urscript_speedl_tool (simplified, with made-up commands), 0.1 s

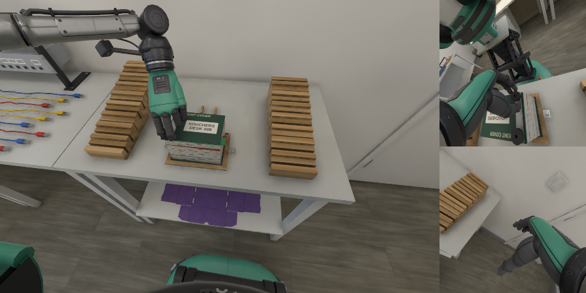R 447 206 201, -1 100 1, 13 -1 99, 96, tips 15 -12 123, 21 106 124, 4 106 125, -13 107 122, -28 104 102. L -137 339 308, -1 100 0, -20 0 98, 29, tips 16 -25 125, 24 -69 125, 6 -69 126, -10 -41 63, -21 -39 57. Base. Head 8 45. Camera 463, -2 80 59, 100 2 0

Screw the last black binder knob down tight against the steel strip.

right: speedl(in_tool([0.000, 0.000, 0.000, 0.00, 0.00, 0.00]), a=5)
right: rq_move(0)
right: set_thumb([0.000, 0.000, 0.000])
right: set_index([0.000, 0.000, 0.000])
right: set_middle([0.000, 0.000, 0.000])
right: set_ring([0.000, 0.000, 0.000])
right: set_little([0.000, 0.000, 0.000])
left: speedl(in_tool([0.000, -0.001, 0.006, -0.02, -0.01, -1.95]), a=5)
left: rq_move(179)
left: set_thumb([0.000, 0.000, 0.000])
left: set_index([0.000, 0.000, 0.000])
left: set_middle([0.000, 0.000, 0.000])
left: set_ring([0.000, 0.000, 0.000])
left: set_little([-0.006, 0.000, 0.012])
set_base([0.000, 0.000, 0.00])
set_head([0.00, 0.00])
